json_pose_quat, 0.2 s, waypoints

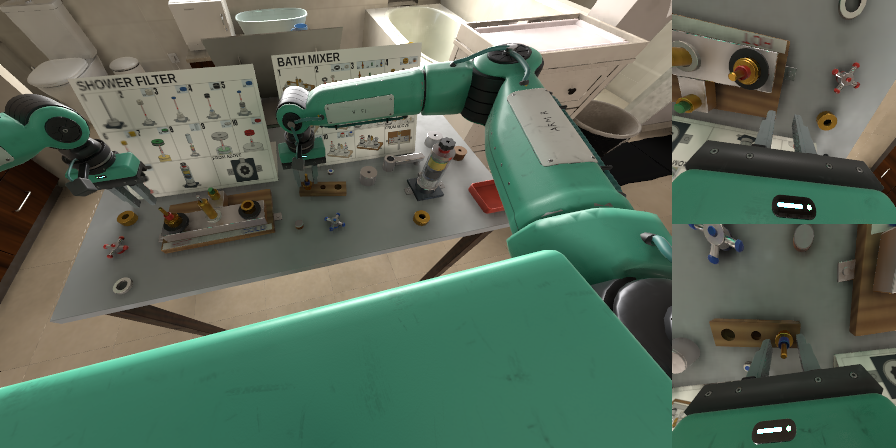R 580 -42 47, 0 -1 -100, 1 100 -1, 36. L 562 359 95, 1 0 -100, 0 100 0, 26. Base. Camera 123 -15 527, 52 -13 -85, -24 -97 0
{"right": {"position": [0.580, -0.042, 0.047], "rotation": [0.001, -0.007, -1.000, 0.003], "gripper": 0.036}, "left": {"position": [0.562, 0.359, 0.095], "rotation": [0.004, -0.002, 1.000, 0.000], "gripper": 0.026}, "base": [0.000, 0.000, 0.000]}

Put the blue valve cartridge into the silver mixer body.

{"right": {"position": [0.581, -0.042, 0.047], "gripper": 0.001}}
